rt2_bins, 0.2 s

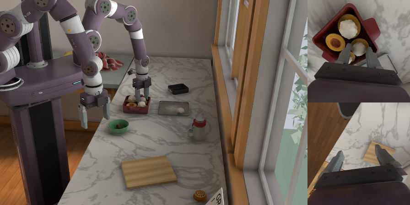R 349 22 220, 0 0 -100, 0 100 0, 94. L 63 521 55, 0 1 -100, 9 100 1, 47. Base. Camera 1317 -605 854, -64 63 -44, 69 72 1

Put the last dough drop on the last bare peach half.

0 128 128 128 128 128 128 0 128 128 132 128 128 128 128 128 128 128
